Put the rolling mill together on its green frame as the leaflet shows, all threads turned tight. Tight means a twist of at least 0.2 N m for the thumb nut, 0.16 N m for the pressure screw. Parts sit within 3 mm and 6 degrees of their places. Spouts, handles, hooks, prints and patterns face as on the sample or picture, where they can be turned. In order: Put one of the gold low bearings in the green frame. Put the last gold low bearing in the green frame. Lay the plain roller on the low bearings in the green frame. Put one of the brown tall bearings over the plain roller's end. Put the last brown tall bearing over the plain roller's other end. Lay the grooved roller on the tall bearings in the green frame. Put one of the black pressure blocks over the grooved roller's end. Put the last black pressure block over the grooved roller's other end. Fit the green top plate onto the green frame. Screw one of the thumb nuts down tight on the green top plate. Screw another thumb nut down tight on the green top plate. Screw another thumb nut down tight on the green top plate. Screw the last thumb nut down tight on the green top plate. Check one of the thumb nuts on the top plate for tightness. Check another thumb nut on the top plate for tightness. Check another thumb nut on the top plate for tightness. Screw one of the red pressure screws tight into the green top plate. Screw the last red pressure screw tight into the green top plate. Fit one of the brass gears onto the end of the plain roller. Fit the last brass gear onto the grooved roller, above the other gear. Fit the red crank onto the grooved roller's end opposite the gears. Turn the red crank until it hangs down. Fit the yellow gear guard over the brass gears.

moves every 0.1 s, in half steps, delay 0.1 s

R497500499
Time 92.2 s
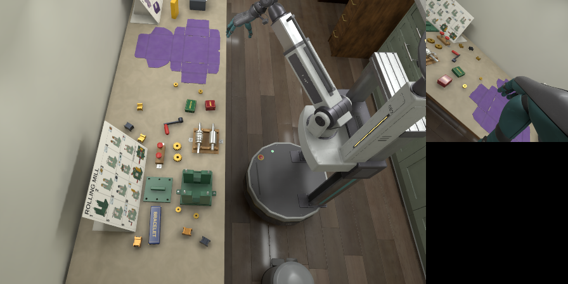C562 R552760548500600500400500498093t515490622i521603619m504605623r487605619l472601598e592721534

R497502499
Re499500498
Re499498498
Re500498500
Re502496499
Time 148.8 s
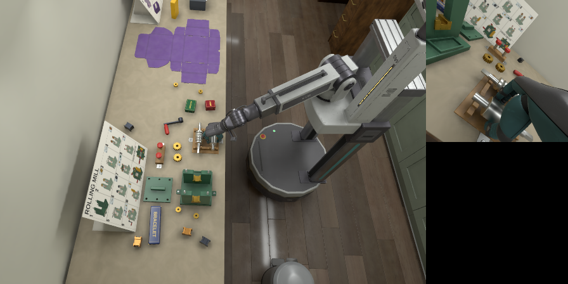C562 R520834435500600500400500503033t515518622i524566623m506566623r491531578l482532570e570780447

R499492503t504538485r500499496l502500496
R499486503t504539484i497478493m499480491r500499496l502500496
R501472502r500499496l501499496
R501462502r500499496l500499496
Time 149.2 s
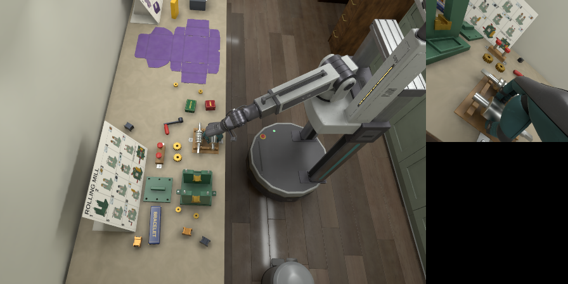C562 R520834435500600500400500503030t515519622i525564623m506565622r492530573l483532564e570779447

R499458503t505540483i495480494m501481491r500499496l500499496
R499468503r500499496
R499480503r500499496l501500497
Rr500500496
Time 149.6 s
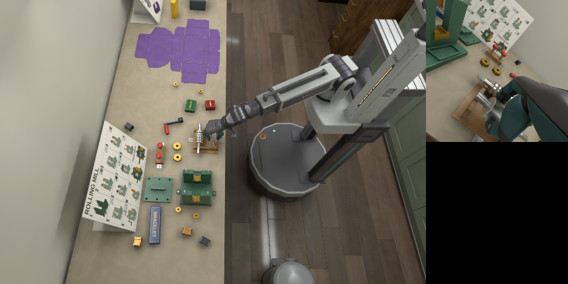C562 R520827435500600500400500503029t515520622i523563623m507564623r492528569l483530559e570774448

hold
hold
Rr500500497
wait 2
R500498500506500500500
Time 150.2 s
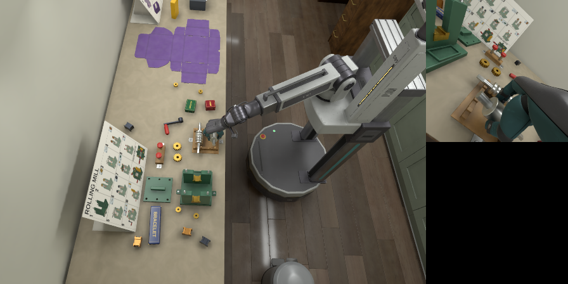C562 R520827435500600500400500503029t514519622i523563623m508564623r492528565l484531556e570774448

R499502498510502499500
R497508497516504499500
R497512499523504499500
R497516499527504498500
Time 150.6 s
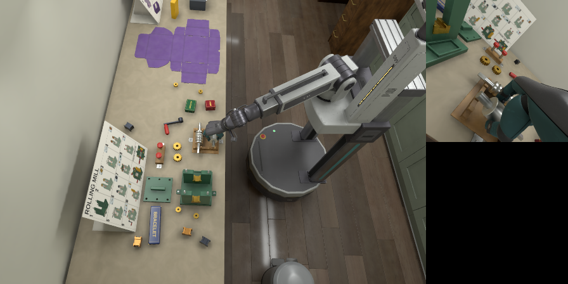C562 R520829434501600509400500505029t515519622i523563623m508564623r492528565l484531556e570775444

R497516497527504498500
R497514497520504498500
R499512498512502498500
R500510500506502498500
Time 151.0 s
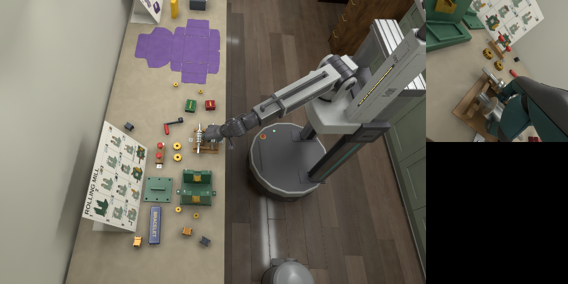C562 R519833434503597524400501508029t515519622i523563623m508564623r492528565l484531556e568779436

R499510503502500499500t504531490i499485496m498485494
Rt501511498i500495499m499495498r500500499
R499498503t500499500i500501500m500501500r499500500l499500500
Rm500501500r499500500l500500499
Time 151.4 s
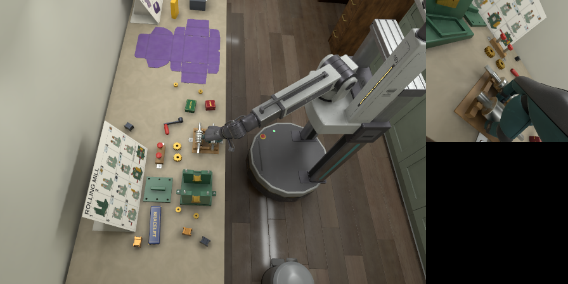C562 R519835434503597526400501508031t515518622i523564623m508565623r492528565l484531556e567781434

Ri499501500m500501500r500500499l501500500
Rt500500499i499501500m500501500r501500500l501500500
Rt500498500i499503500m500503500
R501498504498500501500t500496499i500509499m500509499r500500503l499500504
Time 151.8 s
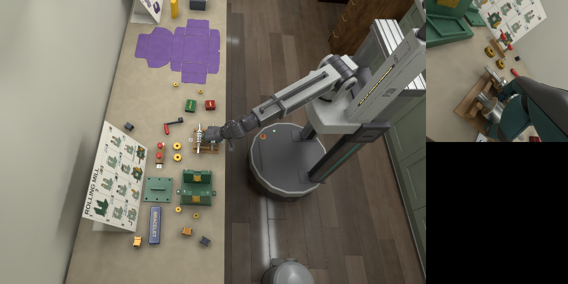C562 R519835434503597526400501508035t515516622i522566623m508567623r492528565l484531555e567781434

R500498506496498499500t500495500i501512500m499511500r499500505l499500505
R502498512492496501500t500495500i501513500m499512500r499502508l499501510
R502496514488494502500t500498500m499507500r499501506l500500506
R502496512490494501500t500501500m499504500l500501508
